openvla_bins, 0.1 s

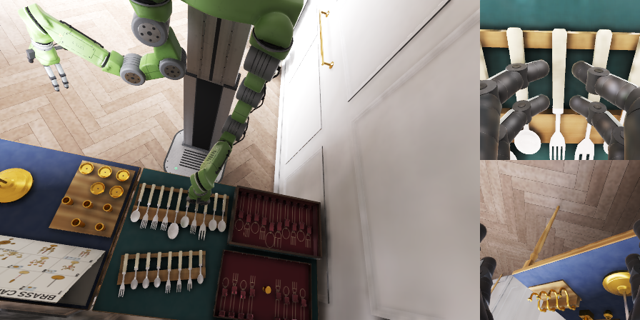R -785 -357 924, -51 38 77, 66 75 7, 126, tips 18 -74 147, 18 74 147, -18 74 147, -18 -74 147. L -195 182 1059, -22 41 88, 97 17 17, 20, tips 18 18 146, 18 -18 147, -18 -18 147, -18 18 147. Base. Camera 1100, 22 -42 -88

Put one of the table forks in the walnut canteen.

128 128 128 128 128 128 255 128 128 128 128 128 128 128 128 128 128 128 128 128 128 128 128 128 128 39 128 128 128 128 128 128 128 128 128 128 128 128 128 128 128
